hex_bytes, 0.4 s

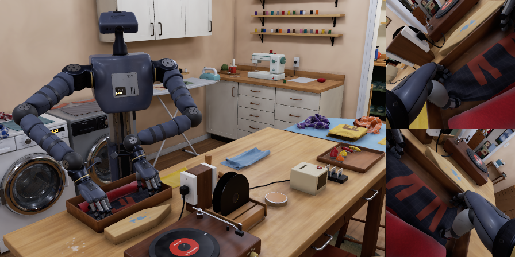R -363 714 1210, 1 100 -1, 82 -1 -58, 80, tips 15 -1 124, 21 95 125, 4 95 125, -13 96 122, -27 93 108. L -209 714 1374, 1 100 -1, -67 1 74, 67, tips 15 -6 124, 21 -87 125, 4 -90 125, -13 -83 122, -28 -85 109. Base. Camera 734, -1 30 95, 100 2 0

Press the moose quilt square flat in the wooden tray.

8057FF6F680080080046D8018008008007EF8008007EF8008017C480080B80A8038038076ED8008008004758018197FE7FF7ED8008008008008007A88007FE7B67F0800800800
